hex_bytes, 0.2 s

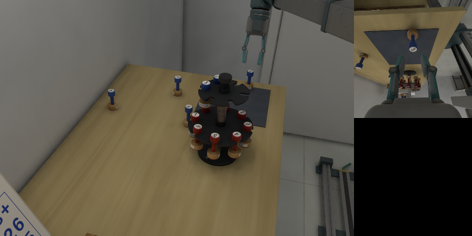R 259 557 1116, -12 90 -41, 96 0 -27, 36. Base. Camera 664, 1 58 81, 100 -1 0

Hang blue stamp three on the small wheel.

85A8038D78008008009F0800800800
